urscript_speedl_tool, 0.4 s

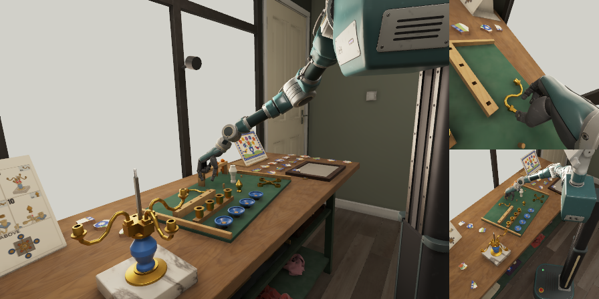R -90 323 1033, -5 99 -11, -99 -3 12, 16, tips 15 25 125, 15 68 126, 7 43 74, -10 40 66, -21 39 60. Base. Camera 399, -1 19 98, 100 4 0

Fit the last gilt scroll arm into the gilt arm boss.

speedl(in_tool([0.031, -0.002, 0.003, 0.02, -0.51, 0.01]), a=5)
rq_move(213)
set_thumb([0.000, 0.000, 0.000])
set_index([0.000, 0.000, 0.000])
set_middle([0.000, 0.000, 0.000])
set_ring([0.000, 0.000, 0.000])
set_little([0.000, 0.000, 0.000])
set_base([0.000, 0.000, 0.000])
